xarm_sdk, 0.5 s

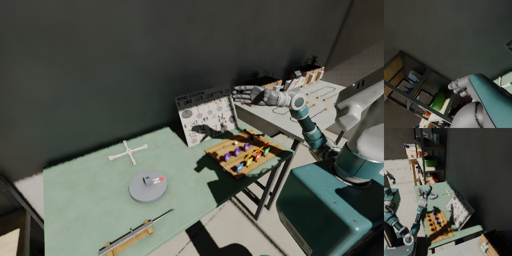R 408 46 419, -46 87 18, 89 46 2, 96, tips 15 -12 123, 21 106 124, 4 106 125, -13 107 122, -28 104 102. Base. Camera -103 445 683, 78 -27 -56, -32 -95 2
arm.set_servo_cartesian([408.1, 45.7, 419.4, 7.5, -79.7, -69.9])
arm.set_gripper_position(850)
arm.move_thumb(15.0, -12.0, 123.1)
arm.move_index(21.1, 105.6, 124.2)
arm.move_middle(4.0, 106.3, 125.3)
arm.move_ring(-12.5, 106.7, 121.6)
arm.move_little(-28.1, 104.4, 102.2)
base.move(0.0, 0.0, 0.0)

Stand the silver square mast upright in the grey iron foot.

arm.set_servo_cartesian([408.1, 46.3, 419.4, 7.8, -79.8, -70.2])
base.move(16.4, 20.2, 13.6)
